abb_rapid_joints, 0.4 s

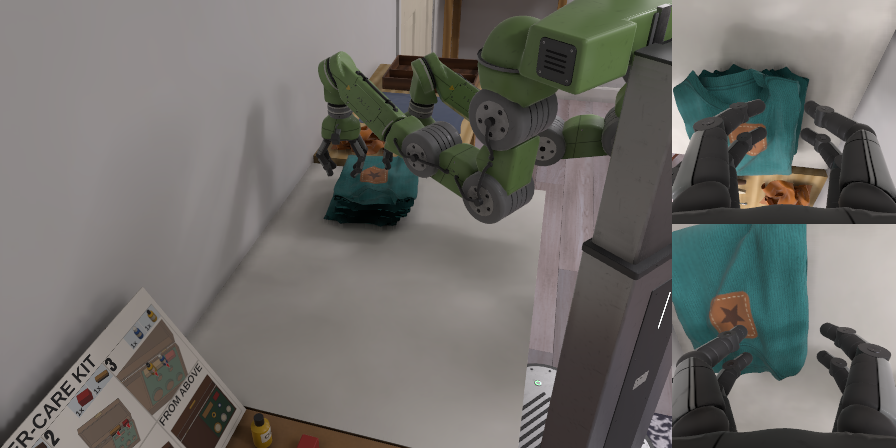R joints -34 4 60 59 123 147 -69, 491 90 126, 13 13 -98, -69 -70 -18, 81, tips 18 -49 147, 18 48 147, -18 49 147, -18 -48 146. L joints 6 4 82 27 61 -148 -80, 559 244 143, 0 0 -100, 71 71 0, 42, tips 18 30 147, 18 -29 146, -18 -29 147, -18 29 147. Torso joints 646. Base. Camera -579 984 916, 70 -43 -57, -56 -83 -5
T_ROB_R: MoveAbsJ [-34.1,3.8,59.6,59.1,122.9,146.6,-69.4], vmax, fine, tool0;
T_ROB_R: g_MoveTo 81.0;
T_ROB_R: Set_thumb [18.4,-48.5,146.5];
T_ROB_R: Set_index [18.4,48.5,146.8];
T_ROB_R: Set_middle [-18.4,48.6,146.7];
T_ROB_R: Set_ring [-18.4,-48.1,146.4];
T_ROB_L: MoveAbsJ [5.5,4.2,82.0,27.0,60.5,-148.3,-80.2], vmax, fine, tool0;
T_ROB_L: g_MoveTo 42.4;
T_ROB_L: Set_thumb [18.5,29.5,146.6];
T_ROB_L: Set_index [18.4,-28.8,146.2];
T_ROB_L: Set_middle [-18.4,-28.7,146.6];
T_ROB_L: Set_ring [-18.4,28.9,146.5];
Set_torso [646.2];
Set_base [0.0,0.0,0.0];

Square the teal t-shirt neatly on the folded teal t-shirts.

T_ROB_R: g_MoveTo 81.4;
T_ROB_R: Set_thumb [18.4,-48.7,146.5];
T_ROB_R: Set_index [18.4,48.7,146.8];
T_ROB_R: Set_middle [-18.4,48.8,146.4];
T_ROB_R: Set_ring [-18.4,-48.3,146.0];
T_ROB_L: MoveAbsJ [7.7,-2.5,86.5,30.3,62.1,-148.5,-81.5], vmax, fine, tool0;
T_ROB_L: g_MoveTo 55.5;
T_ROB_L: Set_thumb [18.4,35.4,146.5];
T_ROB_L: Set_index [18.4,-35.9,146.2];
T_ROB_L: Set_middle [-18.4,-35.8,146.6];
T_ROB_L: Set_ring [-18.4,35.7,146.5];
Set_base [0.1,0.0,0.0];
